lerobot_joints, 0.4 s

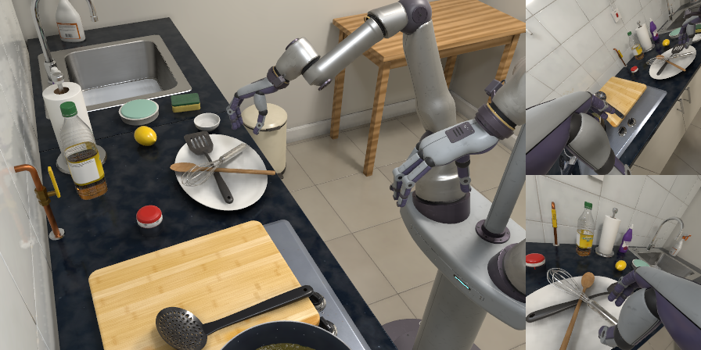R joints 13 4 115 -65 25 86, 502 -459 1040, 25 19 -95, 66 -75 3, 45, tips 17 20 137, 25 82 138, 6 82 138, -15 83 134. L joints -46 -1 96 -29 66 26, 381 119 1219, 0 0 -100, -93 37 0, 106, tips 17 12 136, 28 -115 137, 5 -116 138, -18 -116 134. Camera 943 616 1810, -32 -71 -63, -91 42 -1
{"right_j1.pos": 13.4, "right_j2.pos": 4.1, "right_j3.pos": 114.8, "right_j4.pos": -65.3, "right_j5.pos": 25.4, "right_j6.pos": 86.5, "right_grip.pos": 43, "right_thumb_x.pos": 16.6, "right_thumb_y.pos": 20.4, "right_thumb_z.pos": 136.9, "right_index_x.pos": 25.3, "right_index_y.pos": 81.9, "right_index_z.pos": 138.1, "right_middle_x.pos": 5.5, "right_middle_y.pos": 82.0, "right_middle_z.pos": 138.0, "right_ring_x.pos": -14.6, "right_ring_y.pos": 82.6, "right_ring_z.pos": 134.1, "left_j1.pos": -46.0, "left_j2.pos": -1.2, "left_j3.pos": 95.8, "left_j4.pos": -29.4, "left_j5.pos": 65.8, "left_j6.pos": 26.1, "left_grip.pos": 100, "left_thumb_x.pos": 16.6, "left_thumb_y.pos": 12.1, "left_thumb_z.pos": 135.8, "left_index_x.pos": 28.4, "left_index_y.pos": -114.9, "left_index_z.pos": 137.3, "left_middle_x.pos": 5.5, "left_middle_y.pos": -115.6, "left_middle_z.pos": 137.8, "left_ring_x.pos": -17.6, "left_ring_y.pos": -116.0, "left_ring_z.pos": 133.8}

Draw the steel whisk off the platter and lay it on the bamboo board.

{"right_j1.pos": 18.9, "right_j2.pos": 12.4, "right_j3.pos": 113.9, "right_j4.pos": -84.8, "right_j5.pos": 19.1, "right_j6.pos": 106.4, "right_grip.pos": 42, "right_thumb_x.pos": 16.9, "right_thumb_y.pos": 20.9, "right_thumb_z.pos": 136.3, "right_index_x.pos": 25.1, "right_index_y.pos": 81.8, "right_index_z.pos": 137.7, "right_middle_x.pos": 5.5, "right_middle_y.pos": 82.1, "right_middle_z.pos": 137.8, "right_ring_x.pos": -15.0, "right_ring_y.pos": 82.1, "right_ring_z.pos": 134.1, "left_j1.pos": -46.1, "left_j2.pos": -1.1, "left_j3.pos": 95.7, "left_j4.pos": -29.5, "left_j5.pos": 66.0, "left_j6.pos": 26.1, "left_grip.pos": 100, "left_thumb_x.pos": 16.5, "left_thumb_y.pos": 12.1, "left_thumb_z.pos": 135.8, "left_index_x.pos": 28.4, "left_index_y.pos": -114.9, "left_index_z.pos": 137.3, "left_middle_x.pos": 5.5, "left_middle_y.pos": -115.6, "left_middle_z.pos": 137.8, "left_ring_x.pos": -17.6, "left_ring_y.pos": -116.0, "left_ring_z.pos": 133.8}
